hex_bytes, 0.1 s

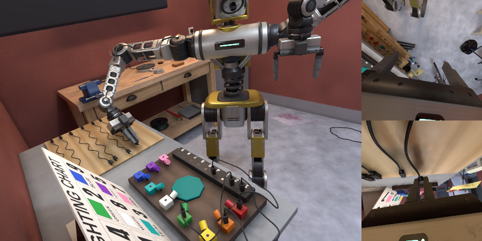R -274 480 782, 54 71 -45, 60 6 80, 11. L 350 264 715, 0 100 0, 97 0 -23, 110. Base. Camera 524, -7 47 88, 99 15 0

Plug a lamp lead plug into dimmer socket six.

7347D97C682E82363FFFF800800800800800800000800800800
